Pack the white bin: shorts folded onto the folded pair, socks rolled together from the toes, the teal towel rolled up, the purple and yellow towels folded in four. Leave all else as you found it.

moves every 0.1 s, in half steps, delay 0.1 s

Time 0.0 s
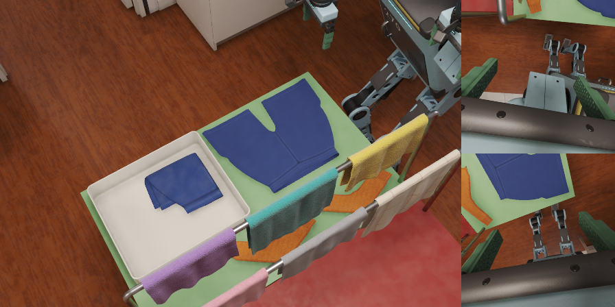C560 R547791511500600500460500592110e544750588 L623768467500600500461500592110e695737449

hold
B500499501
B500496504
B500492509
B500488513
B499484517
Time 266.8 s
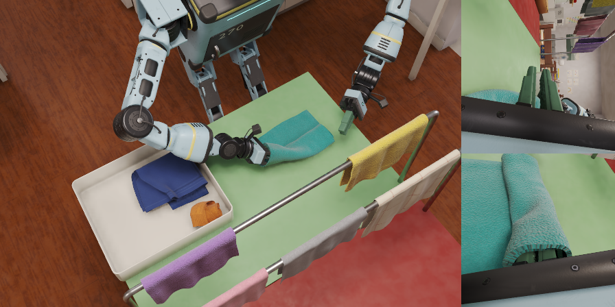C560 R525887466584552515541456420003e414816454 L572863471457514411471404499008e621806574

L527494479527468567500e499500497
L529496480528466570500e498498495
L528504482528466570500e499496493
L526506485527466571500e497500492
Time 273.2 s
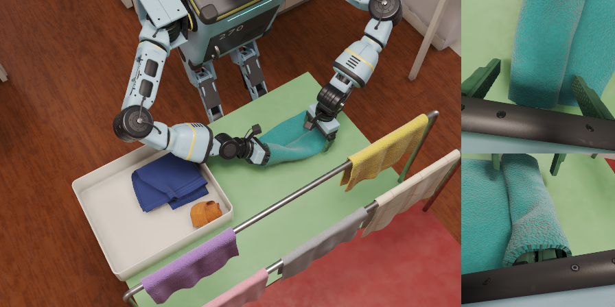C560 R525887466584552515541456420003e414816453 L553890482485599491448500585102e602799541

L498532504
L499518502
L498506499500500500497
hold
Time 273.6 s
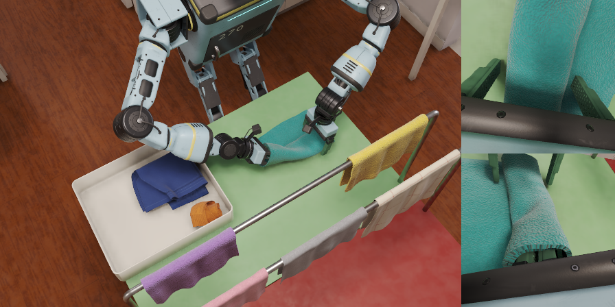C560 R525887466584552515541456420003e414816453 L553895482485598491448500585102e601803540

L500500500
hold
hold
L500498500499498502497
hold
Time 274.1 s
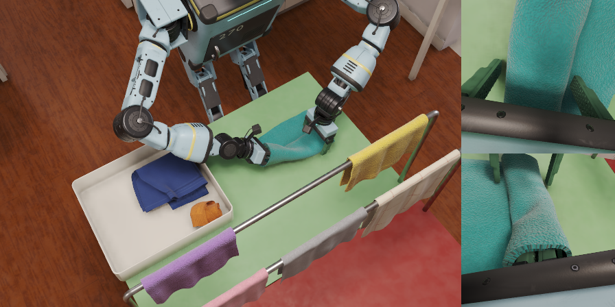C560 R525887466584552515541456420003e414816453 L553895482485598491448500585096e601803540

L500498500500500500497
L500496500
L500492500500500500497
L500492500e498488499
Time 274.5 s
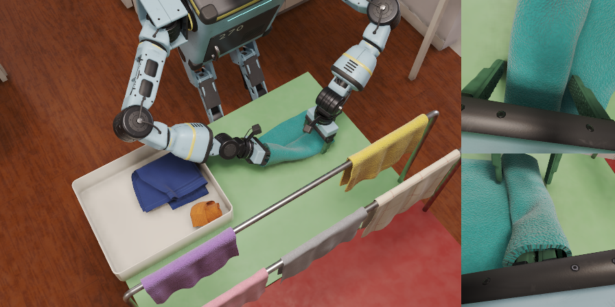C560 R525887466584552515541456420003e414816453 L553894482485598490447500585090e602803540

L500492500500500500497
L500490500
L502494501500500500497
L501492498500500500500
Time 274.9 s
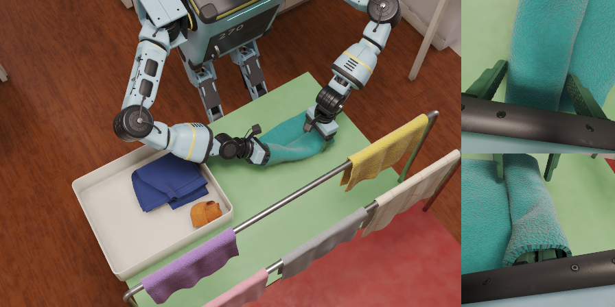C560 R525887466584552515541456420003e414816454 L553893482485598490447500585084e602801540

L500494500500500500497
L500494500
L500496500500500500497
L500496500
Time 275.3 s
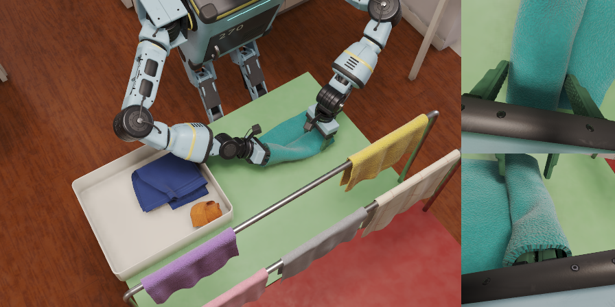C560 R525887466584552515541456420003e414816454 L553891482485598490447500585078e602800541

L500498500500500500497
hold
L500500500500500500497
hold
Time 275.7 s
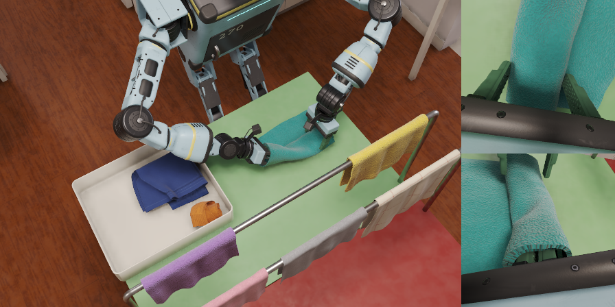C560 R525887466584552515541456420003e414816454 L553891482485598490447500585072e602800541

L500500500500500500497
hold
L500500500500500500497
hold
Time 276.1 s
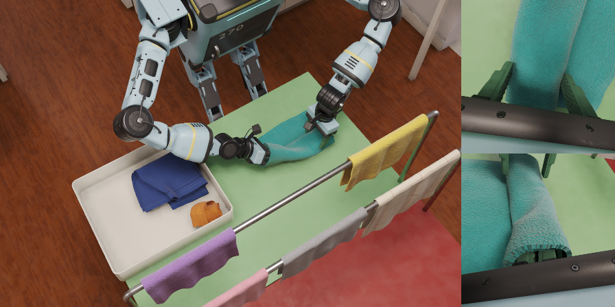C560 R525887466584552515541456420003e414816454 L553891482485598490447500585066e602800541

L500500500500500500497
hold
L500500500500500500497
hold
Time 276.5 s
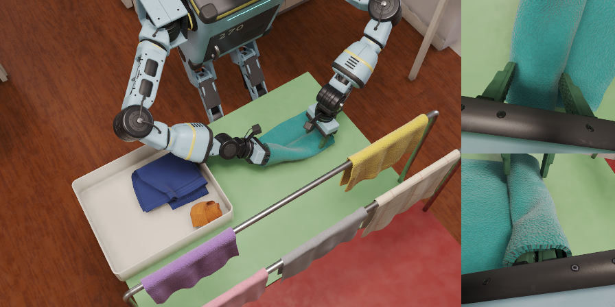C560 R525887466584552515541456420003e414816454 L553891482485598490447500585060e602800541

L500500500500500500497
hold
L500500500500500500535
hold
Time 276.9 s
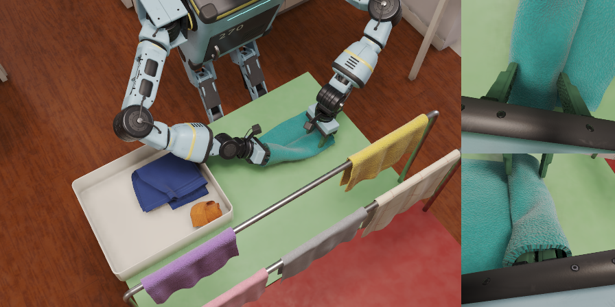C560 R525887466584552515541456420003e414816454 L553891482485598490447500585057e602800541

L497500501501502498500
L497502501
L500504500
L502510501
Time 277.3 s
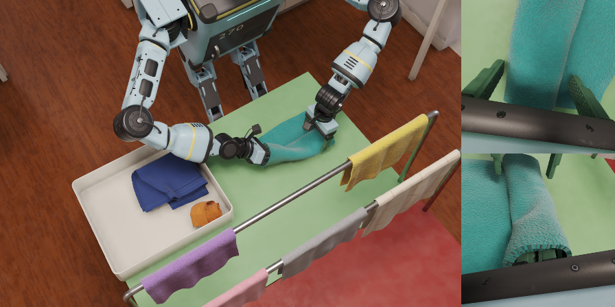C560 R525887466584552515541456420003e414816454 L552891482486599491448500585092e602799540

L500514500
L500518500
L500518500
L500512500
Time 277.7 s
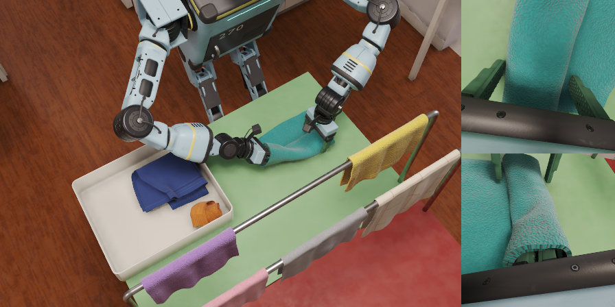C560 R525887466584552515541456420003e414816454 L553894482486599491448500585092e601801540

hold
hold
L500500500500500500490
L500500500500500500490
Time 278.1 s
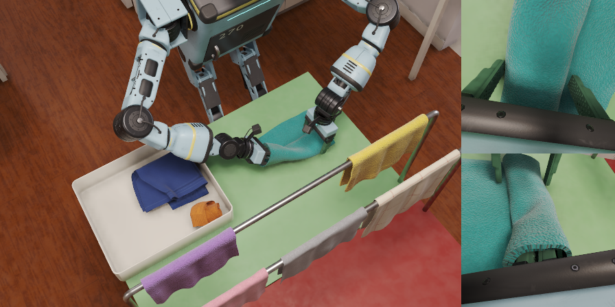C560 R525887466584552515541456420003e414816454 L553895482486599491448500585091e601802540

hold
hold
L500500500500500500490
L500500500500500500490
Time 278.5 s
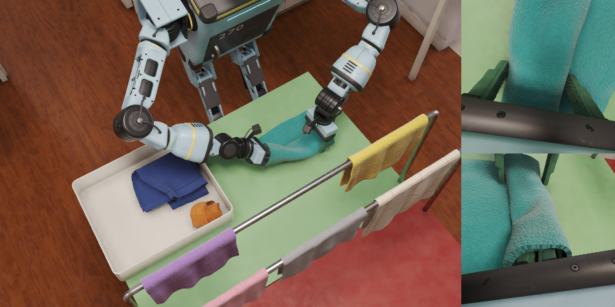C560 R525887466584552515541456420003e414816454 L553895482486599491448500585075e601802540

L500500500500500500504
hold
L500500500500500500490
L500498500500500500490
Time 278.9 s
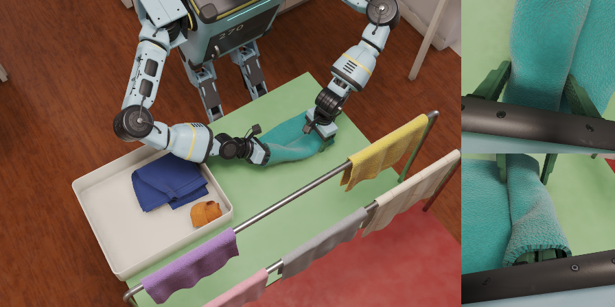C560 R525887466584552515541456420003e414816454 L553895482486599491448500585076e601802540

L500496500500500500490
L500496500500500500490
L500494500500500500490
L500492500
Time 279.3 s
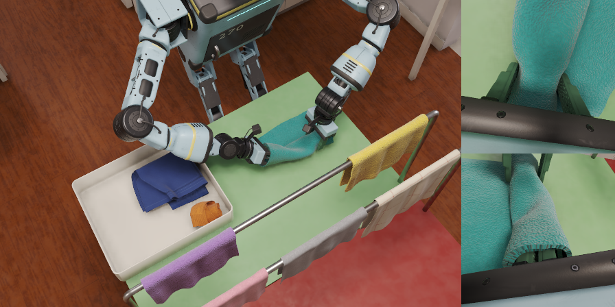C560 R525887466584552515541456420003e414816454 L553895482486599491448500585053e601802540

L500492500500500500490
L500492500
L500492500502500501490
L500492500
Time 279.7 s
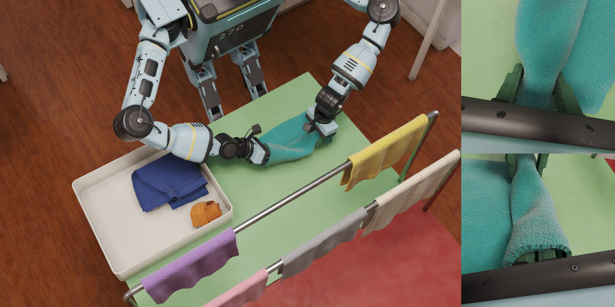C560 R525887466584552515541456420003e414816454 L553893482486599491448500585036e601801540

L500494500
hold
hold
L500500500500500500495
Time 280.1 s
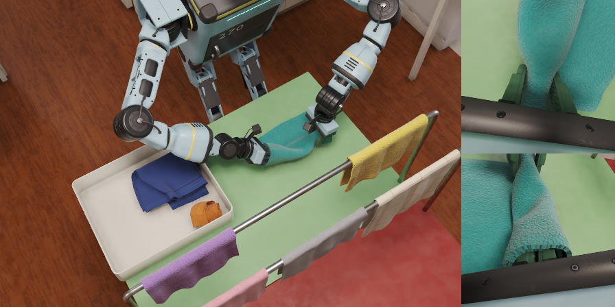C560 R525887466584552515541456420003e414816454 L553892483485599492448499585033e602801540

hold
L500500500500500500495
hold
L500500500500500500495
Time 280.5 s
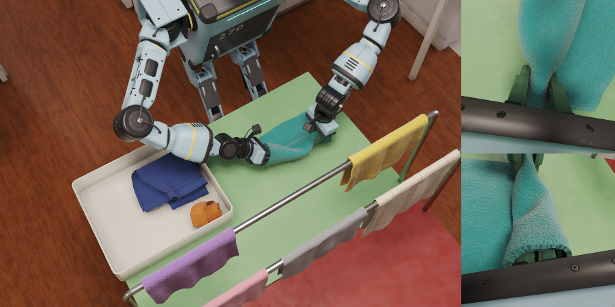C560 R525887466584552515541456420003e414816454 L553892483485599492448499585024e602801540

hold
L500500500500500500495
hold
L500500500500500500495
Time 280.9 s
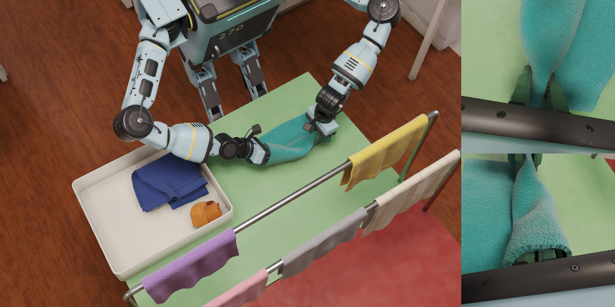C560 R525887466584552515541456420003e414816454 L553892482485599492448499585018e602801540

hold
L500500500500500500495
hold
hold
R500500500500500500510
R500500500500500500506
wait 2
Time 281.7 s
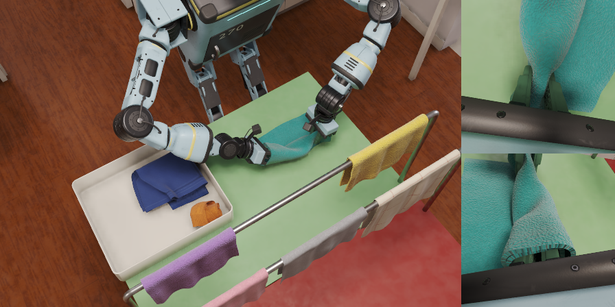C560 R525887466584552515541456420008e414816454 L553892482485599492448500585017e602801540

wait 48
R496498498503500499500 L502498501
R495498496505498498500 L502498501497500501500
R495494496506496496500 L504496502
R497492497509496495500
